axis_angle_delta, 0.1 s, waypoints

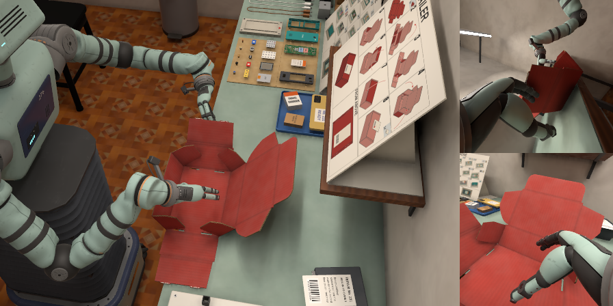R 535 -46 885, 1 57 -82, 100 0 1, 81, tips 13 -10 103, 18 90 104, 3 89 105. L 523 222 872, 46 -54 -70, -1 79 -62, 57, tips 13 -4 104, 18 -75 105, 4 -74 106. Base. Camera 747 -770 1935, -11 63 -76, 99 16 -1

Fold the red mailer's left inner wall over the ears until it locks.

right position: 0.2 -0.8 1.2; rotation: 1.00 0.07 0.03 9.0; gripper: 8.0; thumb: 0.0 0.0 0.0; index: 0.0 0.0 0.0; middle: 0.0 0.0 0.0
left position: 0.1 0.1 0.0; rotation: 0.80 0.50 0.32 0.4; gripper: 5.8; thumb: 0.0 -0.1 0.0; index: 0.0 0.0 0.0; middle: 0.0 0.0 0.0
base: 0.0 0.0 0.0
